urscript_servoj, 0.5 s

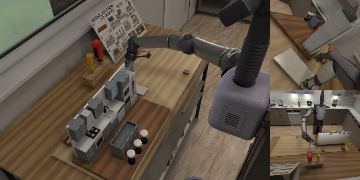R joints 81 31 81 37 -45 -74 -93, 598 -175 70, 0 0 -100, 1 100 0, 74, tips 13 -4 105, 20 82 106, 6 83 105, -8 34 55. Torso joints 826. Base. Camera 43 701 993, 37 -62 -69, -88 -48 -4
servoj([1.4209, 0.5384, 1.4054, 0.6522, -0.7860, -1.3003, -1.6312])
rq_move(21)
set_thumb([0.013, -0.004, 0.105])
set_index([0.020, 0.082, 0.106])
set_middle([0.006, 0.083, 0.105])
set_ring([-0.008, 0.034, 0.055])
set_torso([0.826])
set_base([0.000, 0.000, 0.0000])

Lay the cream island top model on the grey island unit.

servoj([1.4200, 0.5348, 1.4057, 0.6453, -0.7854, -1.3022, -1.6333])
rq_move(22)
set_middle([0.005, 0.083, 0.105])
set_base([0.000, -0.001, 0.0000])
